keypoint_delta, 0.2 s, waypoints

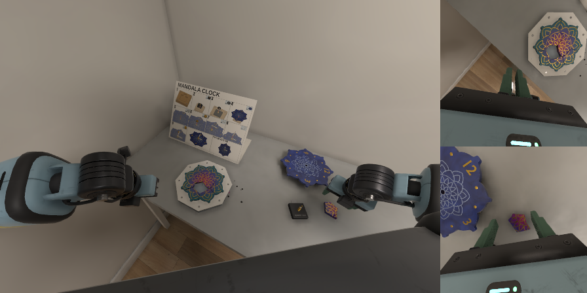R 422 534 257, 22 94 25, 74 0 -67, 70. L -220 443 231, -2 95 32, 100 0 5, 9. Base. Head -9 46. Camera 596, 0 72 70, 100 0 0

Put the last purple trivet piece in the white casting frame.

R502517499506500496495500505 L500500500496500500505500500 B500500500 E499500
